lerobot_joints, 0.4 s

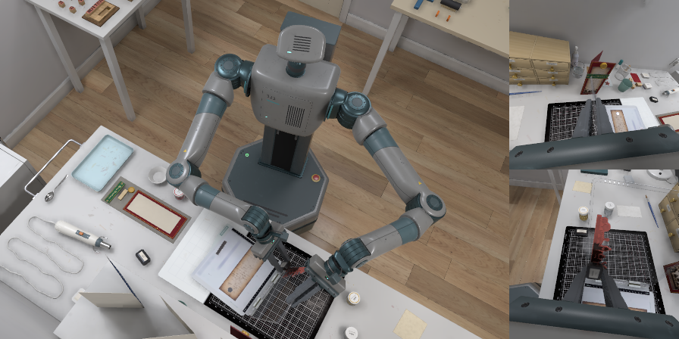R joints 74 6 -67 89 -109 79 2, 635 178 119, 14 49 -86, 96 -28 0, 35. L joints 86 52 -72 96 -96 57 37, 775 242 247, 59 -46 -66, -26 -88 39, 10. Torso joints 612. Base. Camera 1116 172 1676, -45 -12 -88, -34 94 4
{"right_j1.pos": 73.9, "right_j2.pos": 6.1, "right_j3.pos": -67.4, "right_j4.pos": 88.7, "right_j5.pos": -109.0, "right_j6.pos": 78.7, "right_j7.pos": 2.5, "right_grip.pos": 27, "left_j1.pos": 85.7, "left_j2.pos": 51.8, "left_j3.pos": -71.6, "left_j4.pos": 95.6, "left_j5.pos": -95.7, "left_j6.pos": 56.9, "left_j7.pos": 36.7, "left_grip.pos": 8, "t1.pos": 611.6, "forward.pos": 0.0, "left.pos": 0.0, "turn_left.pos": 0.0}

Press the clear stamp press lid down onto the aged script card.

{"right_j1.pos": 71.9, "right_j2.pos": 20.4, "right_j3.pos": -64.4, "right_j4.pos": 104.5, "right_j5.pos": -104.8, "right_j6.pos": 81.3, "right_j7.pos": 3.8, "right_grip.pos": 20, "left_j1.pos": 93.5, "left_j2.pos": 42.7, "left_j3.pos": -78.0, "left_j4.pos": 104.7, "left_j5.pos": -113.7, "left_j6.pos": 70.7, "left_j7.pos": 49.6, "left_grip.pos": 11, "t1.pos": 611.6, "forward.pos": 0.1, "left.pos": 0.1, "turn_left.pos": 0.0}
